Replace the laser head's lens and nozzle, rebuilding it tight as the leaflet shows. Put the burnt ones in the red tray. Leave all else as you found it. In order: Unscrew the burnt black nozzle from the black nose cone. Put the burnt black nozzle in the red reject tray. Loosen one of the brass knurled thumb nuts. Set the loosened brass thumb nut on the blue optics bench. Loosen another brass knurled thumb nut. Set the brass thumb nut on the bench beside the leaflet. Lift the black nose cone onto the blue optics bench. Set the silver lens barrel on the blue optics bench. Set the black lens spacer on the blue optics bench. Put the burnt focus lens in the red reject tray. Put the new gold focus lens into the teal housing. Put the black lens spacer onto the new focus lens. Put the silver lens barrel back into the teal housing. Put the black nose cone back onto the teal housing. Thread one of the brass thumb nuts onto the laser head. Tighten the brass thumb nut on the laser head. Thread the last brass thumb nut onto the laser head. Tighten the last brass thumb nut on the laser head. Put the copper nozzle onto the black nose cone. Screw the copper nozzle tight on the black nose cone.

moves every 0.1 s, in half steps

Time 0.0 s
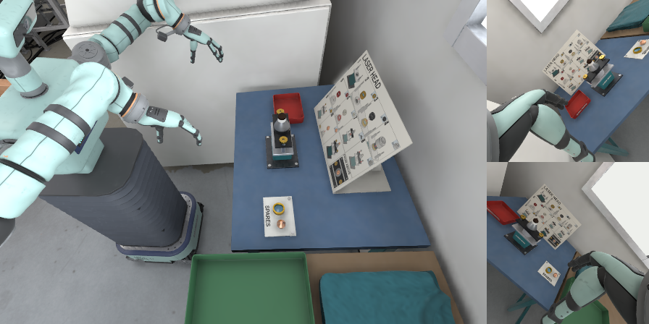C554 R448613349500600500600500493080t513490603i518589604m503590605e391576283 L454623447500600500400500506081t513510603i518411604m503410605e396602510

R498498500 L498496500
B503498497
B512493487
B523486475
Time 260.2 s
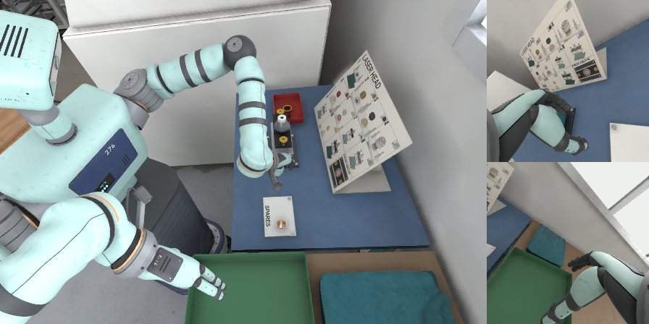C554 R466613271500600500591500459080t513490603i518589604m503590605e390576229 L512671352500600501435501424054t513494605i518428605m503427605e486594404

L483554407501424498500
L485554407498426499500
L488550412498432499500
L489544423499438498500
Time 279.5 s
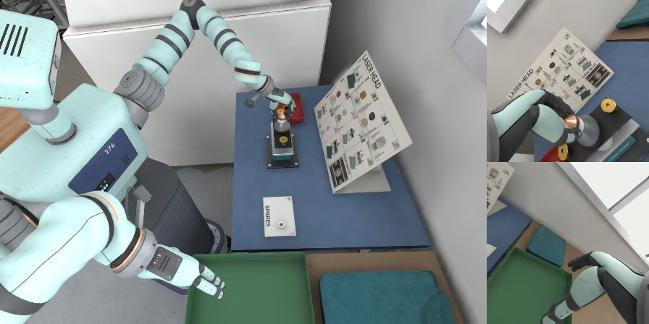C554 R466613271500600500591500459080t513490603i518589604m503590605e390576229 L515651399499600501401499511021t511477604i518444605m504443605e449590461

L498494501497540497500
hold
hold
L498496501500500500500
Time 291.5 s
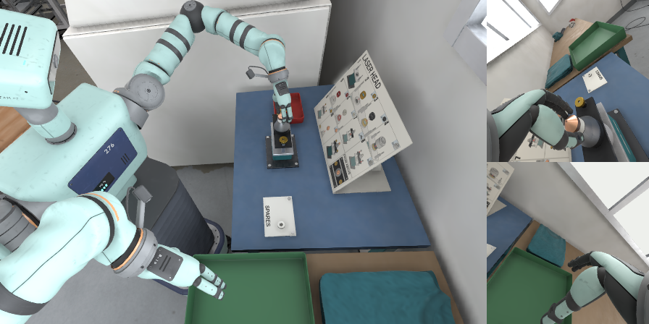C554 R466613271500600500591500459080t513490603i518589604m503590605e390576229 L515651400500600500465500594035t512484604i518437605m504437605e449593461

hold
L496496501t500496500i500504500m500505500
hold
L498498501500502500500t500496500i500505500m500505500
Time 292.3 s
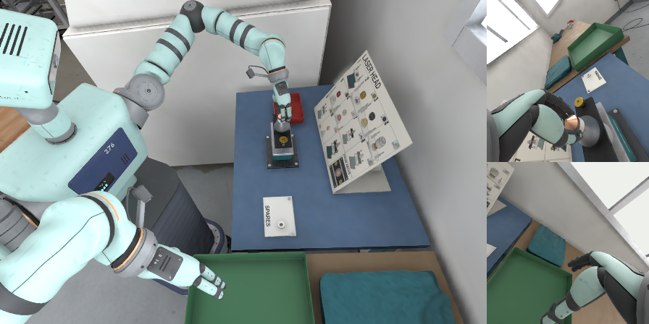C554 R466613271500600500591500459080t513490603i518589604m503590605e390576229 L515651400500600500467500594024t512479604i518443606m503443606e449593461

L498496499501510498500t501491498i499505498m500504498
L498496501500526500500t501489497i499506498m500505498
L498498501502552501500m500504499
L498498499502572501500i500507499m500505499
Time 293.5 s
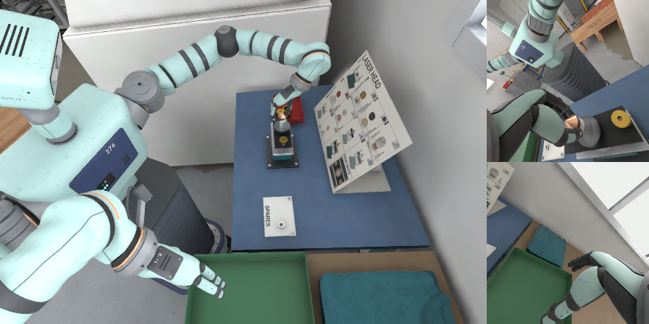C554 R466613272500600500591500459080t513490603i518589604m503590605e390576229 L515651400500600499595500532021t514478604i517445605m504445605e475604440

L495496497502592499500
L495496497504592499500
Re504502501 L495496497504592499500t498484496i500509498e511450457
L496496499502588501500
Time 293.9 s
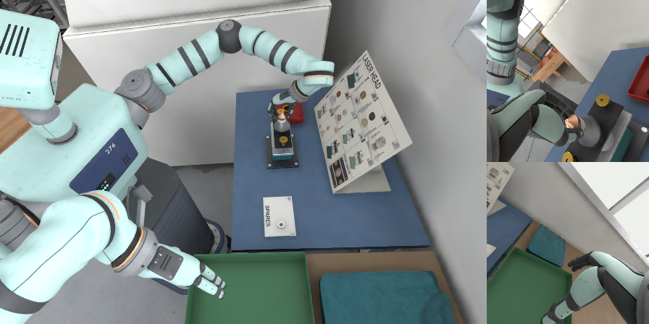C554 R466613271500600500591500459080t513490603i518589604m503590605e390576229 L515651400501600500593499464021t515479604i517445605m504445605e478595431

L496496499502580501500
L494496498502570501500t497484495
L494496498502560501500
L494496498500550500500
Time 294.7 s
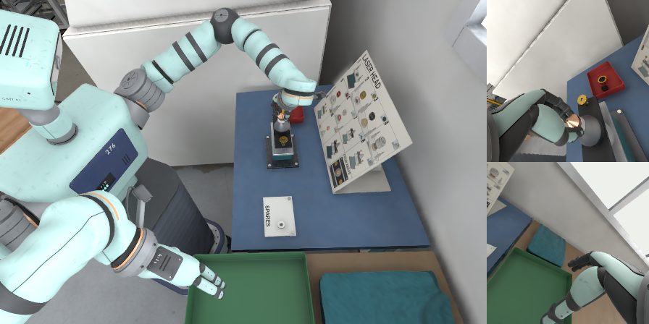C554 R466613271500600500591500459080t513490603i518589604m503590605e390576229 L515651400500600500545500410021t516478604i517444605m504446605e477587429

Lt492485495i500510497m500504499
hold
Lt494487496i500508498m500503499
Lt495496500i499498501m501507494
Lt495509502i499484502m501516481
Lt496523501i498472500m502518467
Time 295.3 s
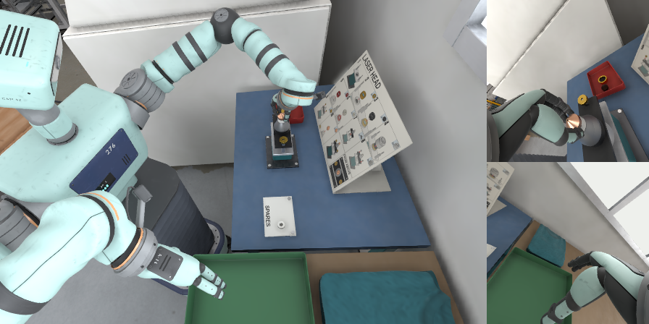C554 R466613271500600500591500459080t513490603i518589604m503590605e390576229 L515651400500600500544500410025t513481605i517439607m504448601e477587430

L498496499t500527499i496474498m501516463
Lt501521498i496483496m501513471
Lt501513497
Lm500500495
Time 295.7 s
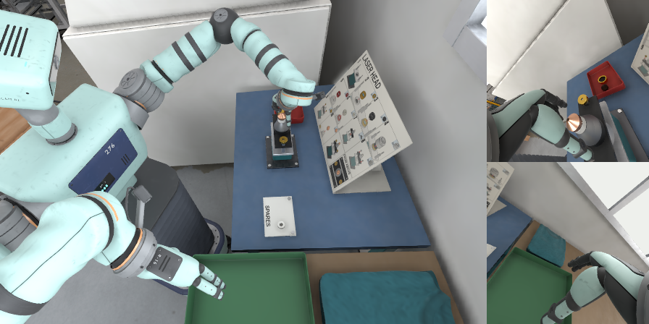C554 R466613271500600500591500459080t513490603i518589604m503590605e390576229 L515651400500600500544500410056t513507604i513414605m505464566e477587429

hold
hold
hold
hold
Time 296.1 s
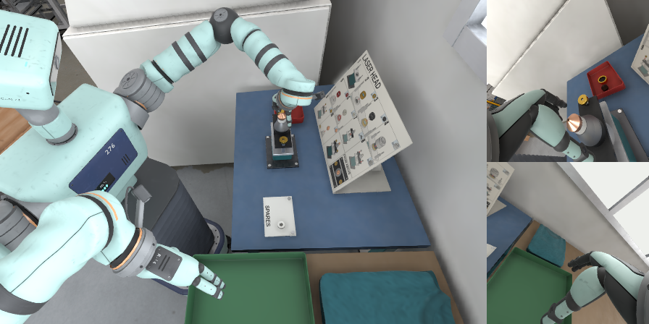C554 R466613271500600500591500459080t513490603i518589604m503590605e390576229 L515651400500600500544500410059t513510603i513414605m505463563e477587430

hold
L498490499500486500500t500491501i500505500
L498482499500470500500t500485501i500510500
L498480501500450500500t500485501i500511500
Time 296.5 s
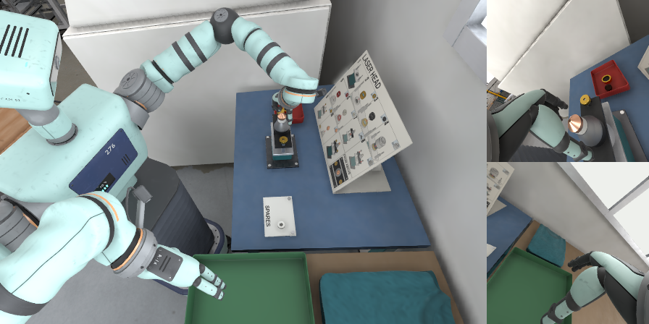C554 R466613271500600500591500459080t513490603i518589604m503590605e390576229 L515649400500600500554500416048t513502604i513420606m505463563e477587429

L498480501500430500500t500487500i500507499
L498480499501414498500t500489500i500508499e505510495
L496484499501404498500t500494500i500506500
L496488501498402499500t500495500i500505500
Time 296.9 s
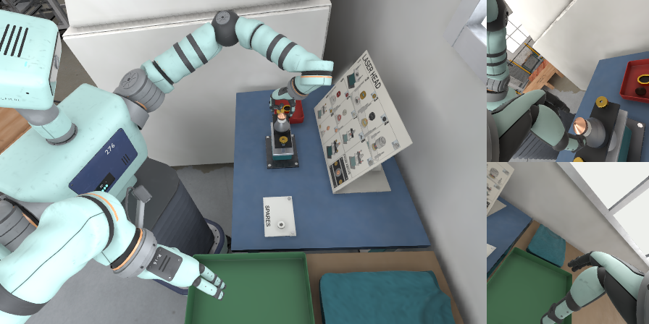C554 R466613271500600500591500459080t513490603i518589604m503590605e390576229 L515646400501600501593499463029t513488604i513431605m505463563e478590429

L498494501498402499500t500501500i500501500
L498498501498402499500t500496500i500505500m500500499
L496498501498400499500t499500500i500502500
L496498501498400499500t500496500i500504500
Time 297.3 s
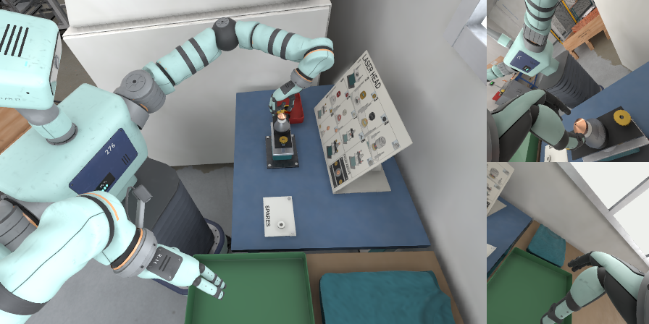C554 R466613271500600500591500459080t513490603i518589604m503590605e390576229 L515645400501600501593499537025t513486604i513435605m505463562e474598440

L496498501498400499500t501490499i501510499m500500498
L496496499498400499500t500499500i500501500m500500501
L496496499498400499500t500503500
L499496498500402506500i499495500
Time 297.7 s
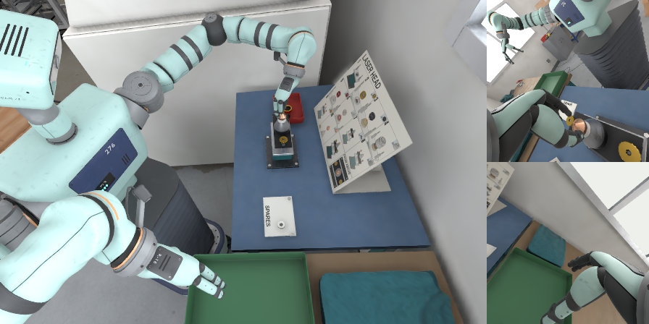C554 R466613271500600500591500459080t513490603i518589604m503590605e390576229 L515645400499600501542499591020t513483604i513438605m505463562e463600453

L501496498502406517500
L504498499500414539500
L506500502493424558500
L507502504482432568500
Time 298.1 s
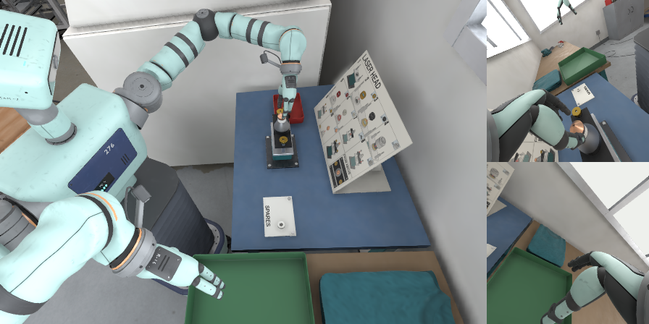C554 R466613271500600500591500459080t513490603i518589604m503590605e390576229 L515645400471596493477500597024t513486604i513435605m505463563e459599456

L506504508472436569500
L503504511462438567500
L497504510455438561500
L494506509451436551500
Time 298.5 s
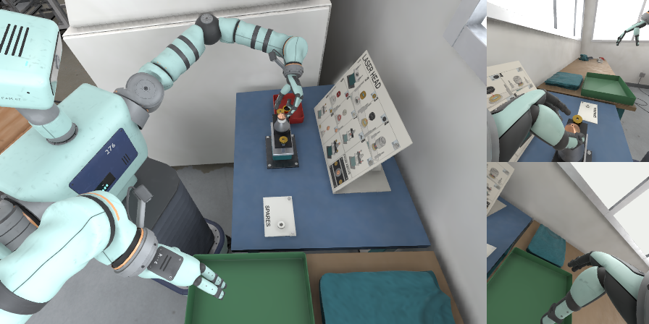C554 R466613271500600500591500459080t513490603i518589604m503590605e390576229 L516646401442564449434501575024t513486604i513435605m505463563e458602458

L492506508450430541500
L488502505459422522500
L487500503475416510500
L485500502489418503500
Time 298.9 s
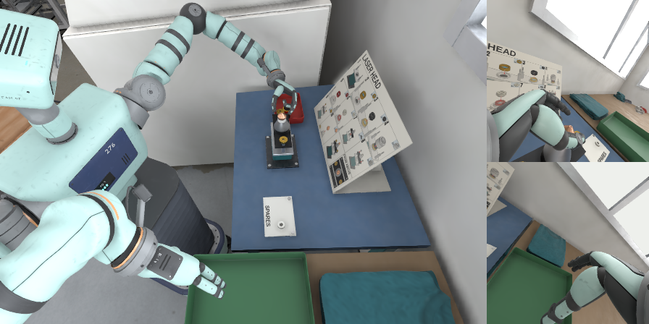C554 R466613272500600500591500459080t513490603i518589604m503590605e390576229 L516646401475532409404501527025t513486604i513435605m505463563e446593463

L484502500498426501500e453452504
L484510498500440500500
L486516498499454502500
L492520500501468502500
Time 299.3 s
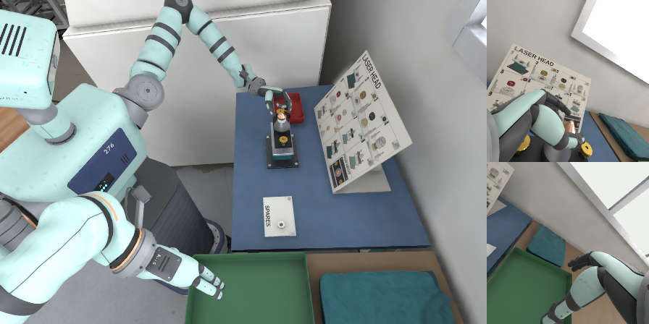C554 R466613271500600500591500459080t513490603i518589604m503590605e390576229 L515648401519531407402501480025t513486604i513435605m505463563e439586464

L496516499502482501500
L496512499500492500500
L496506499500496500500
hold
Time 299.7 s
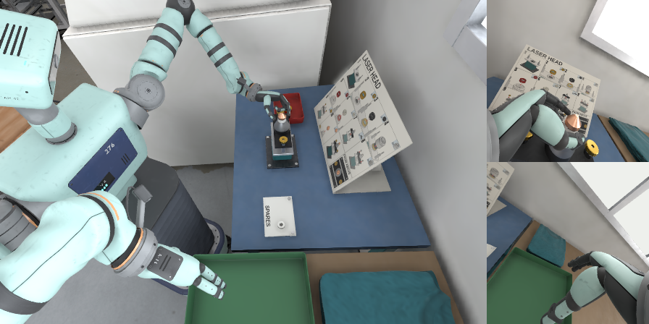C554 R466613271500600500591500459080t513490603i518589604m503590605e390576229 L515652401527531409404500471025t513486604i513435605m505463563e440587464

L498498499500498500500
hold
hold
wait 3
L499496498
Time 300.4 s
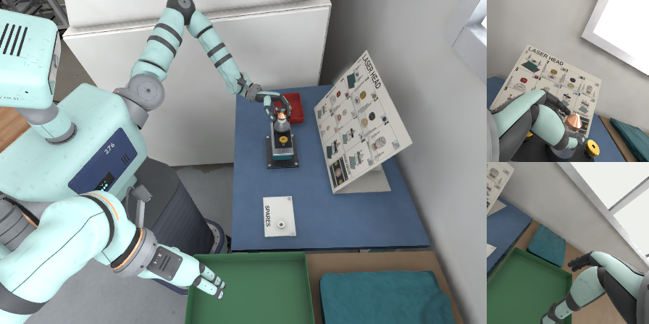C554 R466613271500600500591500459080t513490603i518589604m503590605e390576229 L515652401528531409404500471025t513486604i513435605m505463563e440587464

hold
hold
Lt500499500
L498496499t500494500i500504500
L501496498501502498500
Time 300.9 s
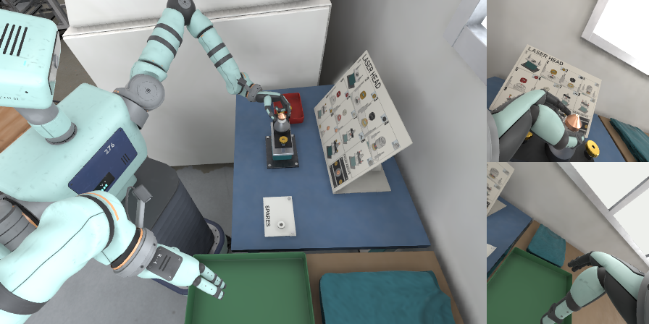C554 R466613271500600500591500459080t513490603i518589604m503590605e390576229 L515652401528531409404500471021t513483604i513437605m505463563e440587464

Li500504500
Lt500496500i500504500
Lt500496500i500504500
L496496499500502500500t500501500i500504500
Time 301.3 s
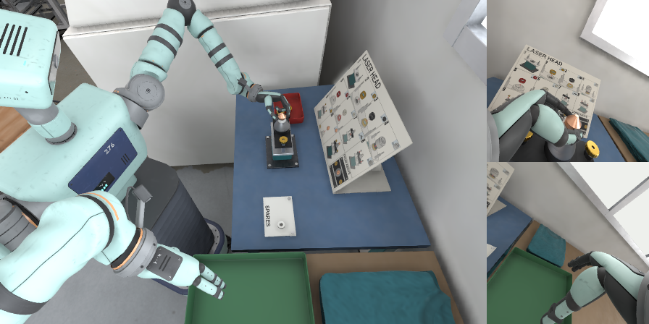C554 R466613271500600500591500459080t513490603i518589604m503590605e390576229 L515652401527531409404501472015t513480605i513441605m505463563e440588464

Li500504500
L498496499500502500500t500499500i500501500
Lt501483496i502515496m500500498
Lt503468488i505528488m500500497
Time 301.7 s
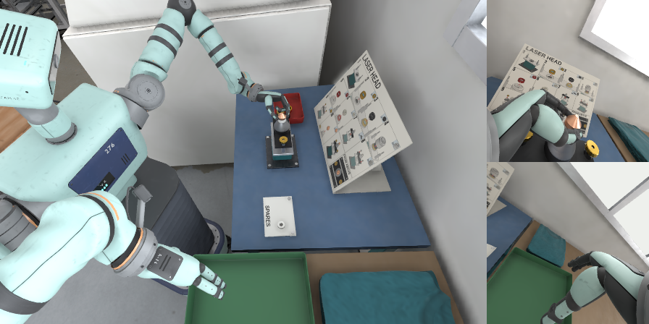C554 R466613271500600500591500459080t513490603i518589604m503590605e390576229 L515652401526531409404500473012t513478604i513444605m505463562e440588464

L498496499500502500500t505460479i507536479
Lt505462480m500500497
Lt505461479i508536479
L498496499500502500500m500500497
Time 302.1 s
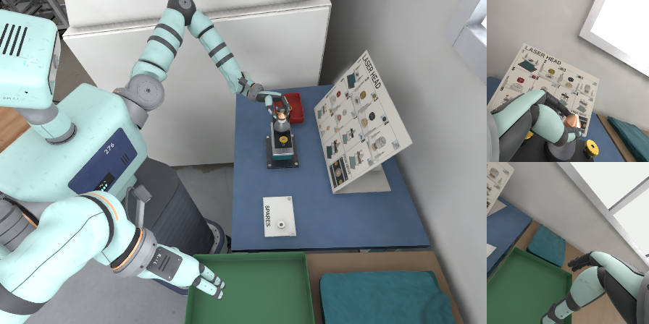C554 R466613271500600500591500459080t513490603i518589604m503590605e390576229 L515652401525531408403500474011t513477604i513444605m505463558e440588464

L500494500500512500500
L502494501501524498500
L502496501501532498500m500500498
L502496501500532500500
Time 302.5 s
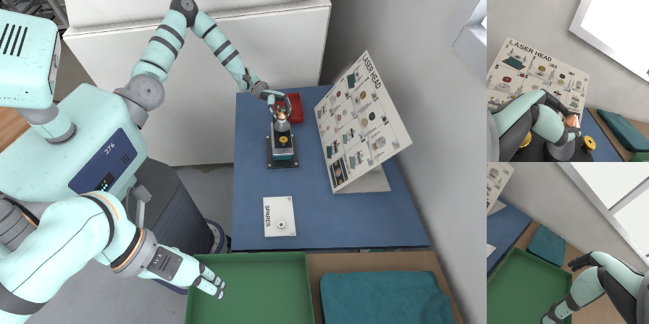C554 R466613271500600500591500459080t513490603i518589604m503590605e390576229 L516652400511531406401501489011t513477604i513445604m505463556e442589464

L501496504499520502500
L499496504500508500500i507535480m500500498
hold
hold
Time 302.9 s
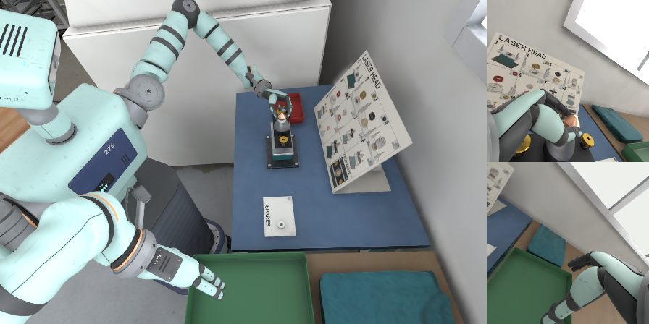C554 R466613271500600500591500459080t513490603i518589604m503590605e390576229 L516652400502531405400501498011t514478604i513445604m505463554e443590464

L499494504500514500500m500499499
L501494504500526500500
L501496504500520500500
hold
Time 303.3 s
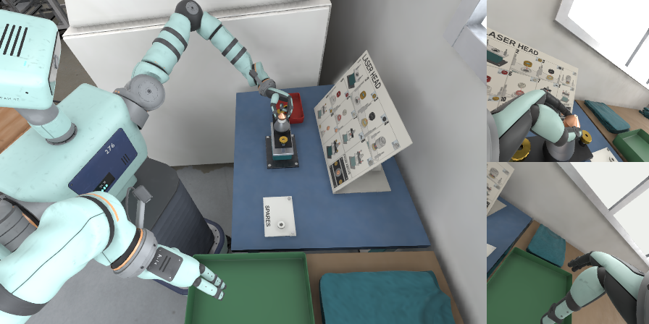C554 R466613271500600500591500459080t513490603i518589604m503590605e390576229 L516652400491531405401501510011t514478604i513445604m505462553e445592463

hold
hold
L501494504500514500500
L503496505500526500500
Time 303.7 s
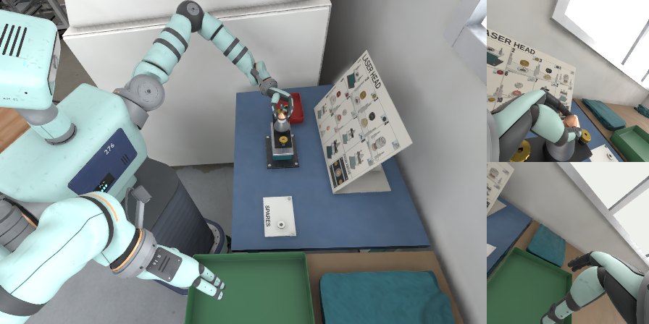C554 R466613271500600500591500459080t513490603i518589604m503590605e390576229 L516652400485531406401501516011t514478604i513445604m505462553e446593463

L501496504500520500500
hold
hold
L501494504500514500500
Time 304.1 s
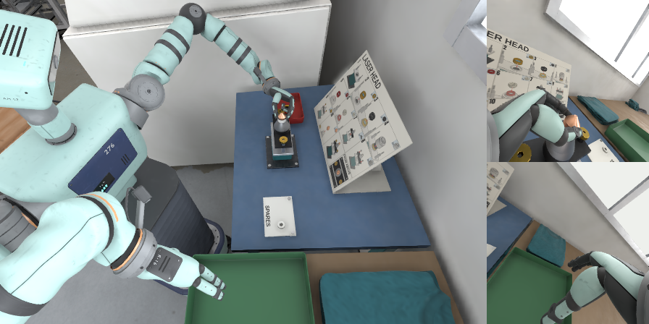C554 R466613271500600500591500459080t513490603i518589604m503590605e390576229 L516652400478531408403501523011t514477604i513445604m505462553e447595463

L503496503500526500500
L503496505500520500500
hold
hold
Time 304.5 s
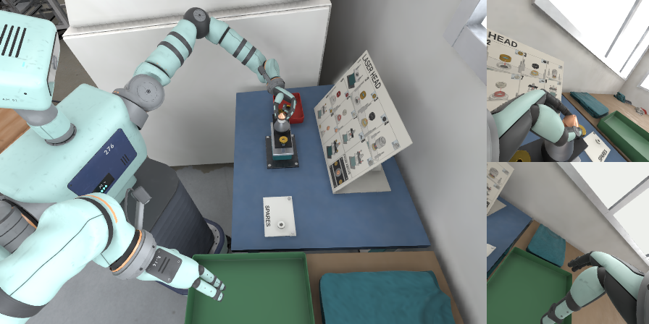C554 R466613271500600500591500459080t513490603i518589604m503590605e390576229 L516652399468532411406501534010t514477604i514446604m505462553e450598462

hold
Lt501478492i502519493
Lt500501500i500501500
Li501499500
L500496508501502498500t500501500i501499500
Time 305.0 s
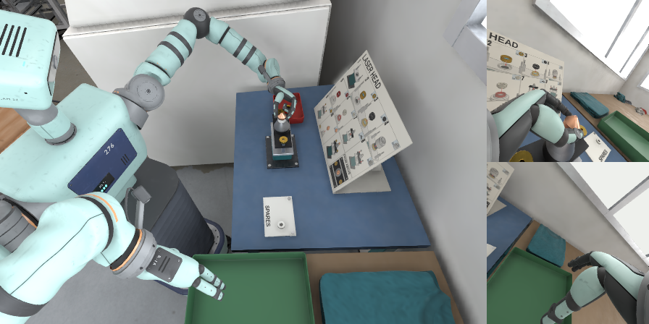C554 R466613271500600500591500459080t513490603i518589604m503590605e390576229 L516652400468532411406501534015t514481605i513443605m505462553e450598462

Lt500500499i501499499
L498494501t500501499i500499499
L496486499498500499500t500509499i500491500m500501503
L492474498t499515500i499483501m500501506
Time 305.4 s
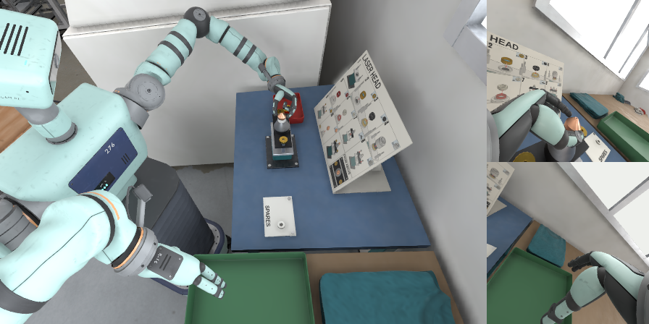C554 R466613272500600500591500459080t513490603i518589604m503590605e390576229 L516650401468531411406502534022t514485604i513438605m505463555e450598462

L485462500t499516500i499480501m500501506
L476450504t500515500i500483500m500500505
L459442506t500509500i500492500m500500504
L444436508i500498500
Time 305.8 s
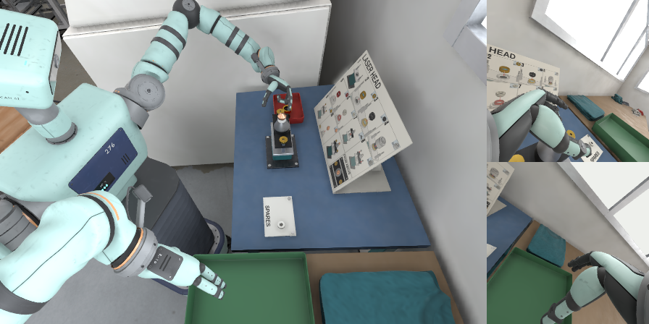C554 R466613271500600500591500459080t513490603i518589604m503590605e390576229 L510639402468531411406502534048t513502604i513418605m505464561e444590463

L433436511
L429440512e435444497
L430448513
L435456512
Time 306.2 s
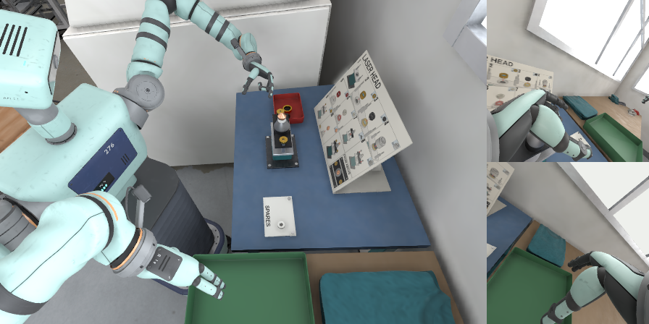C554 R466613271500600500591500459080t513490603i518589604m503590605e390576229 L495628405469532410406502534049t513503604i513419605m505464562e429577462

L448468509
L463476507
L479486503
L492494500
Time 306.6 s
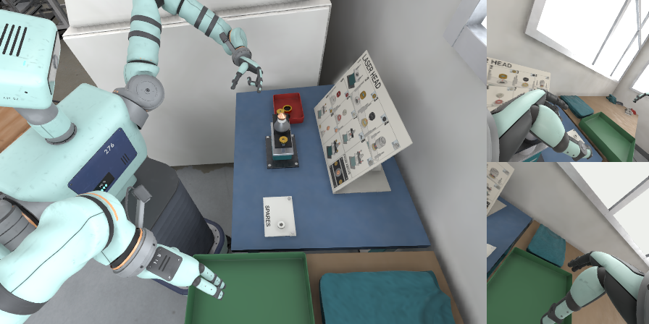C554 R466613271500600500591500459080t513490603i518589604m503590605e390576229 L488624406468531411406502534049t513503604i513419605m505464562e422571460

hold
hold
hold
hold
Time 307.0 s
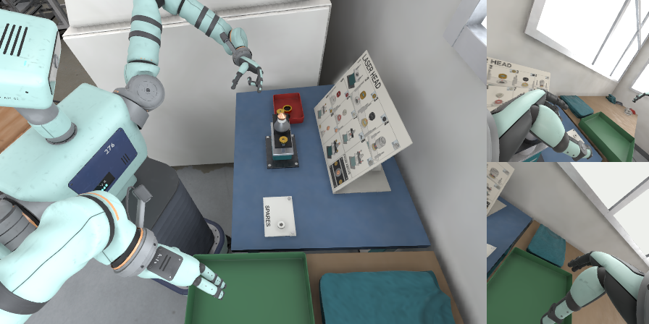C554 R466613271500600500591500459080t513490603i518589604m503590605e390576229 L489624406468531411406502534049t513503604i513419605m505464562e422571460

hold
hold
hold
hold
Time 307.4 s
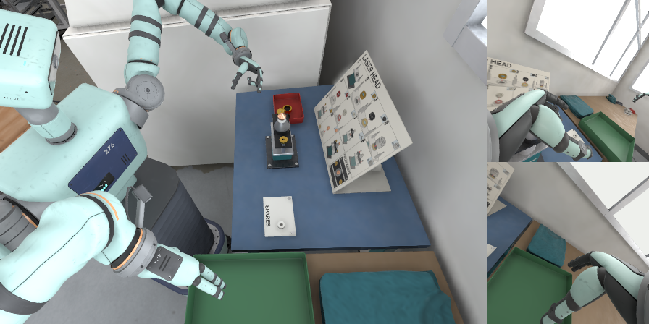C554 R466613271500600500591500459080t513490603i518589604m503590605e390576229 L489624406468531411406502534049t513503604i513419605m505464562e422571460

hold
hold
hold
hold
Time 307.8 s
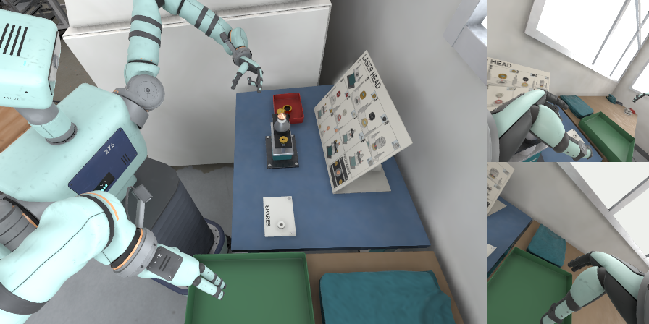C554 R466613271500600500591500459080t513490603i518589604m503590605e390576229 L489624406468531411406502534049t513503604i513419605m505464562e422572460

done
